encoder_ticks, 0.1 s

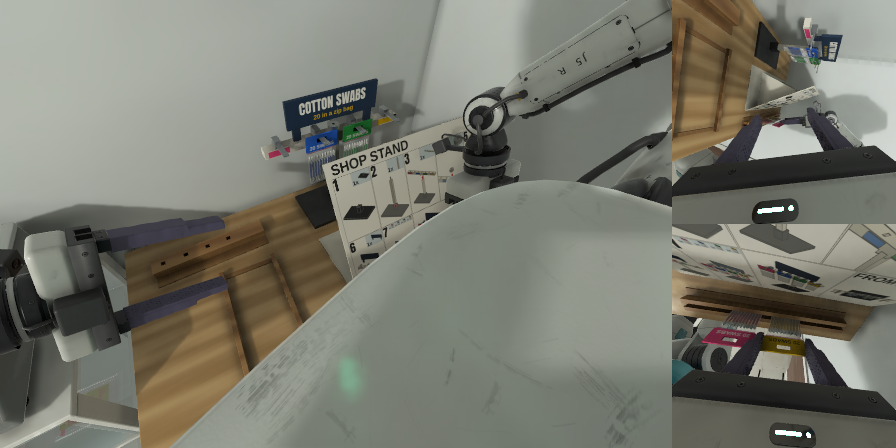R joints 5 123 -51 120 -66 57 16, 155 -486 114, -33 9 -94, -27 -96 0, 75. L joints 65 37 -75 107 117 -40 -124, 394 -94 251, -11 -92 -38, 24 -39 89, 85. Torso joints 389. Base. Head -46 50. Camera 124 -55 574, 45 -46 -76, -72 -70 0
2106,3447,1471,3418,1299,2702,2225,75,2788,2467,1193,3269,3377,1595,637,85,389,0,0,2048,1528,2613

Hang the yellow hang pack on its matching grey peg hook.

2129,3476,1472,3427,1326,2722,2207,73,2788,2467,1193,3269,3377,1595,637,85,389,0,0,2048,1529,2613
